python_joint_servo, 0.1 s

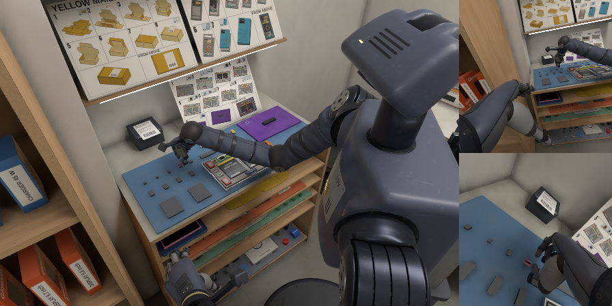R joints 31 15 -11 86 -8 -89 47, 626 -318 35, 0 0 -100, 74 -67 0, 6, tips 18 31 106, 18 62 108, 6 43 74, -10 40 66, -21 39 59. L joints -4 33 5 134 71 -71 5, 391 145 145, -4 -56 -83, -84 46 -27, 96, tips 15 12 123, 21 -106 124, 4 -106 125, -13 -107 122, -28 -104 102. Torso joints 686. Camera 219 468 817, 20 -73 -66, -97 -23 -4
right.servo_j([0.540, 0.265, -0.199, 1.503, -0.141, -1.561, 0.823])
right.gripper.move(0.006)
right.move_thumb(0.018, 0.031, 0.106)
right.move_index(0.018, 0.062, 0.108)
right.move_middle(0.006, 0.043, 0.074)
right.move_ring(-0.010, 0.040, 0.066)
right.move_little(-0.021, 0.039, 0.059)
left.servo_j([-0.074, 0.569, 0.080, 2.340, 1.241, -1.245, 0.095])
left.gripper.move(0.096)
left.move_thumb(0.015, 0.012, 0.123)
left.move_index(0.021, -0.106, 0.124)
left.move_middle(0.004, -0.106, 0.125)
left.move_ring(-0.013, -0.107, 0.122)
left.move_little(-0.028, -0.104, 0.102)
torso.move(0.686)

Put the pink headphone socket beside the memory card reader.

right.servo_j([0.534, 0.256, -0.208, 1.476, -0.147, -1.529, 0.831])
right.move_ring(-0.010, 0.040, 0.065)
